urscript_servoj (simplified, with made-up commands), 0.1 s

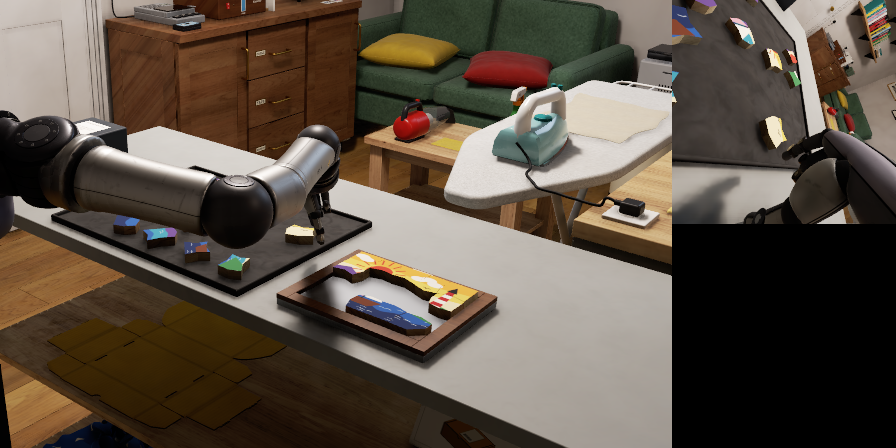R joints 114 101 65 103 -87 -53 -29, 434 -425 909, 6 -16 -99, 89 45 -2, 44, tips 13 0 105, 13 78 106, 5 36 62, -9 34 55. Torso joints 741. Base. Camera -913 -849 1522, 88 26 -39, 29 -96 3
servoj([1.9826, 1.7620, 1.1400, 1.8043, -1.5149, -0.9283, -0.5139])
rq_move(115)
set_thumb([0.013, 0.000, 0.105])
set_index([0.013, 0.078, 0.106])
set_middle([0.005, 0.036, 0.062])
set_ring([-0.009, 0.034, 0.055])
set_torso([0.741])
set_base([0.000, 0.000, 0.0000])

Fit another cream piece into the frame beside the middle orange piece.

servoj([1.9520, 1.6634, 1.1389, 1.9489, -1.8999, -0.9343, 0.2421])
set_base([0.000, 0.000, 0.0001])
